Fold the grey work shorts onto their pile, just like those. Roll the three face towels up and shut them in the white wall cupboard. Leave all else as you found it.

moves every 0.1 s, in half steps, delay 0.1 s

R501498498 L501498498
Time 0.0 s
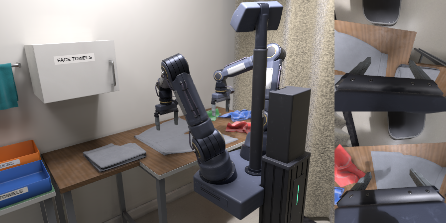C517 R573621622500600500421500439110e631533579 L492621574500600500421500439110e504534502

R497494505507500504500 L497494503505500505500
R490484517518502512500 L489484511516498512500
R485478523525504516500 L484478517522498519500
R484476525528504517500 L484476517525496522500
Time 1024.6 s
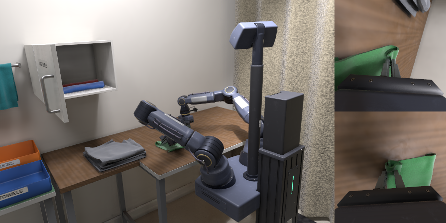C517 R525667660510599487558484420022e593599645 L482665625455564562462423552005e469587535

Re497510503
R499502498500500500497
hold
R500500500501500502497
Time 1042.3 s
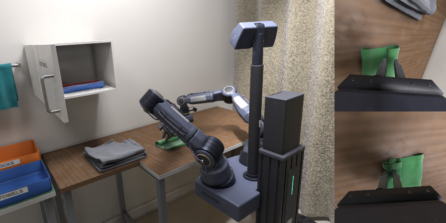C517 R524667659511598484558481421013e592597644 L485657619471587540449451570021e478573529

L495490505471500479500e480532526
L495498505471500479500
L494502508471500479500
L493502512471500479500
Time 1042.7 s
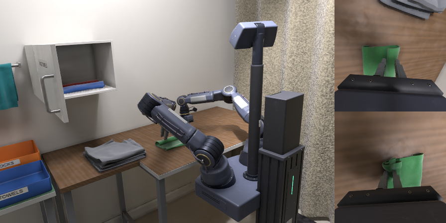C517 R524667659511598484558481421013e592597644 L483656621486597520443475578031e474580535

L490502515472500481500
L486502518472500481500
L487502520472500481500
L487502520472500483500
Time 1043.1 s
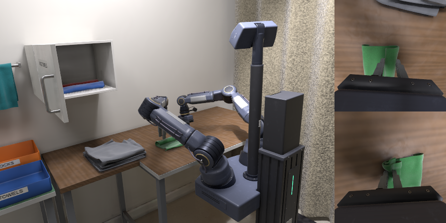C517 R524667659511598484558481421013e592597644 L481656625500600501441500581031e474588547

L493500512482500488500
L497500503
hold
hold
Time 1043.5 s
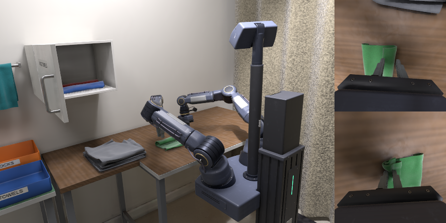C517 R524667659511598484558481421013e592597644 L480657627506600493442509581031e475592553

L499508502498500499500
L497518505493500496500
L499526504493498496500
L501526502495498497500
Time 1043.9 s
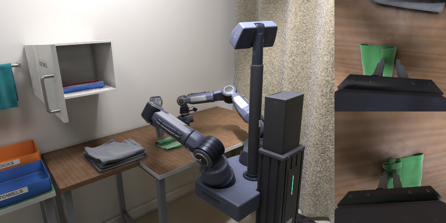C517 R524667659510598484558481421013e592597644 L479660627508599489441514580031e475595556

L502526499
L501526498
L501526496500500500500
L503524495e492518502
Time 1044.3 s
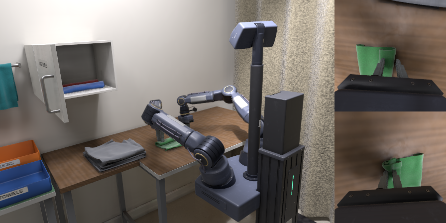C517 R524667659510598484558481421013e592597644 L479666627509599488441515580031e475597557

L503514497
L501506498500500500497
hold
L502504499498500499500
